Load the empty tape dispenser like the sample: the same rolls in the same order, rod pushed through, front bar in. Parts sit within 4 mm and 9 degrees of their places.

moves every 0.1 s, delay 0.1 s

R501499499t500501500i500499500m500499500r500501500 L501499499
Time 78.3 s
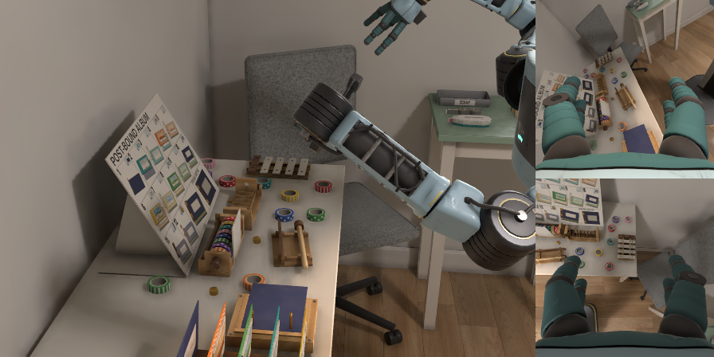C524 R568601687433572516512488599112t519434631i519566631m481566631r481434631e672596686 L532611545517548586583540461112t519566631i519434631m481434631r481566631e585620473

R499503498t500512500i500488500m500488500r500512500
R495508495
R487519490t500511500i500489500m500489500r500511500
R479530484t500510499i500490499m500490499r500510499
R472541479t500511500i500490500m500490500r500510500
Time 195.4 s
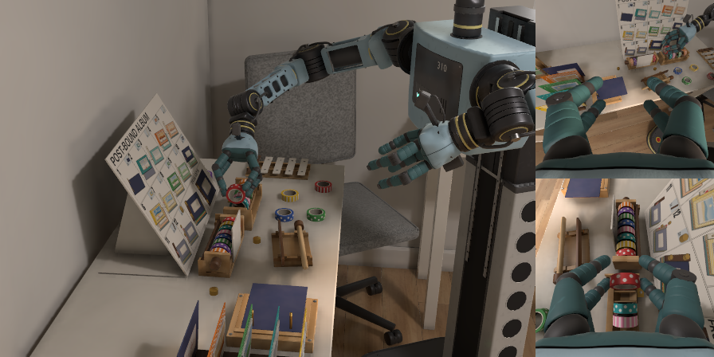C524 R484675627490566425401500513036t519474631i519526631m481528631r481473631e534630729 L553622535422553532538500593056t519536631i519464631m481464631r481536631e671588535

R501501502497500500500
R501504503495500501500m500480494r500519495
R501508503495500501500
R500514503
R501517502497501500500m500479494
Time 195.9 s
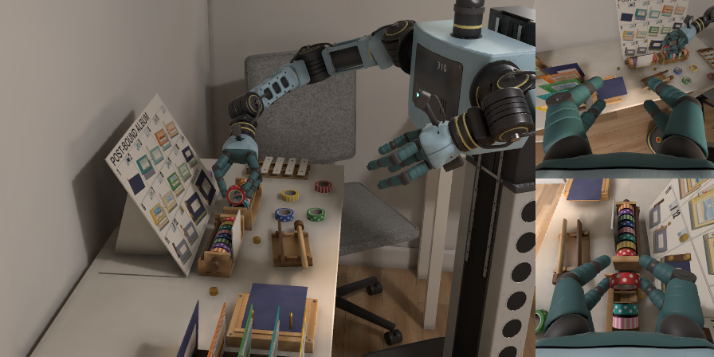C524 R484676627490562423401500513036t519474631i519526631m481528631r481473631e535631730 L553622535422553532538500593056t519536631i519464631m481464631r481536631e671588535

R500517501
R501514501499500500500r500520495
hold
R501504501m500479493
Rr500521494
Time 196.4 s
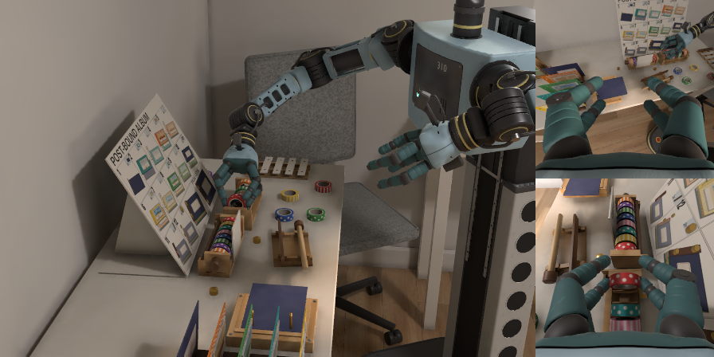C524 R484682627490560421401500513036t519474631i519526631m481527631r481473631e536634730 L553622535422553532538500593056t519536631i519464631m481464631r481536631e671588535

Rm500478493
hold
hold
Rr500522493
hold
Rm500478493
Rr500523493
hold
hold
Rm500477493
Rr500524492
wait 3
Rm500477492r500525491
R501500500
Rm500476492
R500502499499500500500r500525491
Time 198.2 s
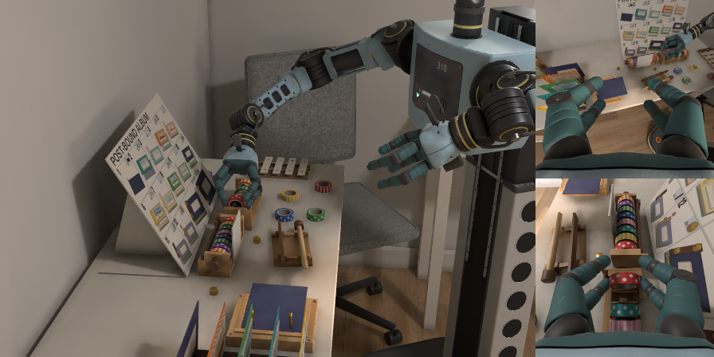C524 R484683627490560421401500513036t519474631i519526631m481527631r481473631e536634730 L553621535422553532538500593056t519536631i519464631m481464631r481536631e671588535

R500504499
R500509500
R501512500
R501513501m500475492r500526491
R501511501t500494500i500506501m500481494r500520493
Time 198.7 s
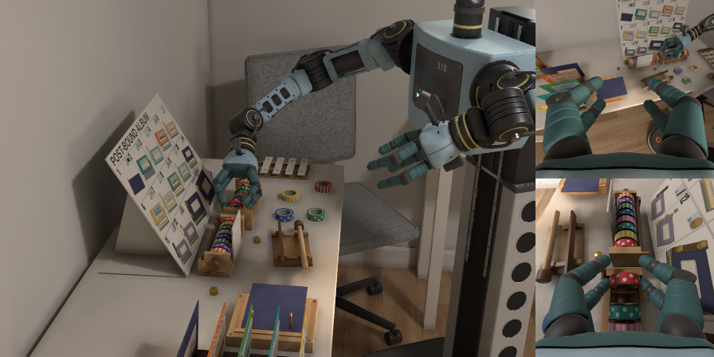C524 R484686627490560421401500513036t519474631i519526631m481527631r481473631e536636729 L553622535422553532538500593056t519536631i519464631m481464631r481536631e671588535

Rt500488500i500512501m500488496r500513495
Rm500490496r500511496
Rm500491496r500509496
R501500501m500493497r500507497
Rm500494498r500505498
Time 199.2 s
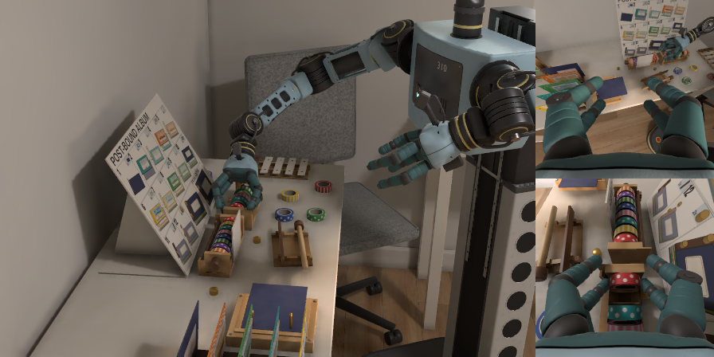C524 R484688627490560421401500513058t519463631i519537632m481528630r481473630e537637728 L553621535422553532538500593056t519536631i519464631m481464631r481536631e671588535

Rm500496499r500503499
Rm500498500r500501500
Rm500499500r500499500
Rm500501501r500498501
Rm500503501r500497501
Rm500504501r500496501
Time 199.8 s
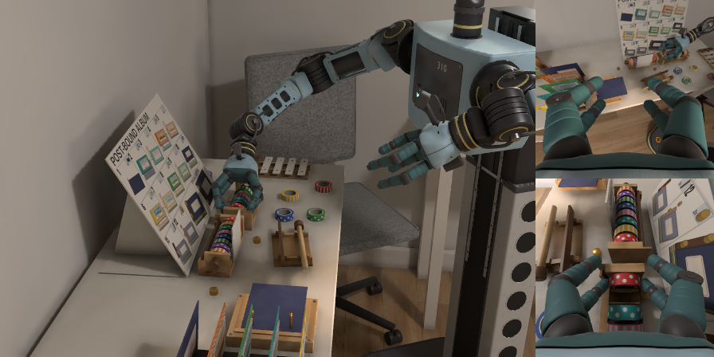C524 R484688627490560421401500513059t519462631i519538632m481530630r481470630e537637728 L553621535422553532538500593056t519536631i519464631m481464631r481536631e671588535

Rm500507501r500494501
Rr500494501
Rm500505500r500495500
Rr500497500
hold
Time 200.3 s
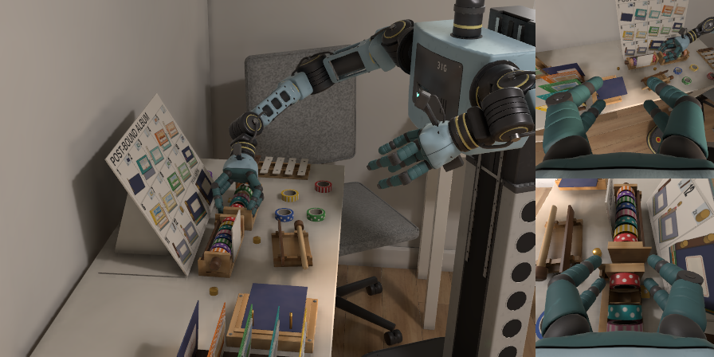C524 R484688627490560421401500513059t519462631i519538632m481537631r481463631e537637728 L553621535422553532538500593056t519536631i519464631m481464631r481536631e671588535

hold
R501500500
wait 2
R501493501t500502500i500497500m500496500r500504500
R501486501t500506499i500491499m500491499r500509499
R503474504500501500500t500502500i500497500m500497500r500503500
R507465507501502500500t500499500i500501500m500502500r500498500
R516462518503504499500i500504500
